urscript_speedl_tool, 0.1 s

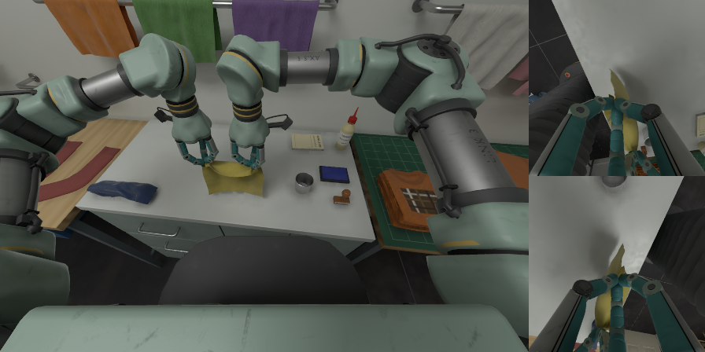R -34 363 334, 0 100 0, -33 0 -94, 0, tips 0 -6 147, 6 7 147, -7 4 144. L -170 363 347, 1 100 -1, -12 1 99, 0, tips 0 5 146, 8 -7 146, -7 -4 143. Base. Head 0 52. Camera 971, 0 79 62, 100 0 0

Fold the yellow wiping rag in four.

speedl(in_tool([-0.012, -0.041, 0.037, 0.00, 0.00, 0.00]), a=5) # right
rq_move(241) # right
set_thumb([0.000, 0.000, 0.000]) # right
set_index([0.000, 0.000, 0.000]) # right
set_middle([0.000, 0.000, 0.000]) # right
speedl(in_tool([-0.006, 0.037, 0.047, 0.00, 0.00, 0.00]), a=5) # left
rq_move(246) # left
set_thumb([0.000, 0.000, 0.000]) # left
set_index([0.000, 0.000, 0.000]) # left
set_middle([0.000, 0.000, 0.000]) # left
set_base([0.000, 0.000, 0.00])
set_head([0.00, 0.00])
